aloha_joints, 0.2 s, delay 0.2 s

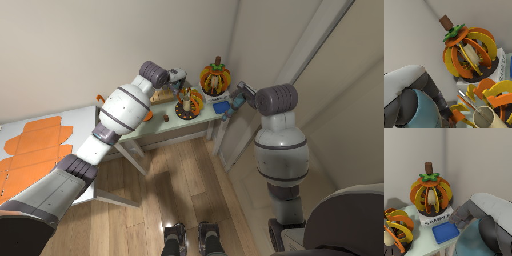R joints 10 13 1 133 15 -93 49, 537 -196 211, 12 46 -88, 88 -46 -12, 119, tips 21 -14 152, 30 130 154, 6 130 155. L joints 41 22 -38 98 28 -62 4, 731 25 133, 18 0 -98, -80 58 -15, 0, tips 22 -50 153, 25 -67 154, 9 -56 79. Torso joints 554. Base. Camera 115 -4 758, 51 -3 -86, -6 -100 0
[0.710, 0.391, -0.668, 1.705, 0.486, -1.085, 0.063, 0.00, 0.022, -0.050, 0.153, 0.025, -0.067, 0.154, 0.009, -0.056, 0.079, 0.178, 0.225, 0.010, 2.327, 0.268, -1.620, 0.859, 1.00, 0.021, -0.014, 0.152, 0.030, 0.130, 0.154, 0.006, 0.130, 0.155, 0.554, 0.000, 0.000, 0.000]

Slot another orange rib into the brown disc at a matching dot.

[0.690, 0.386, -0.677, 1.723, 0.417, -1.081, 0.088, 0.00, 0.025, -0.062, 0.149, 0.027, -0.055, 0.150, 0.009, -0.056, 0.079, 0.179, 0.224, 0.009, 2.326, 0.267, -1.620, 0.859, 1.00, 0.021, -0.014, 0.152, 0.030, 0.130, 0.154, 0.006, 0.130, 0.155, 0.554, 0.000, 0.000, 0.000]
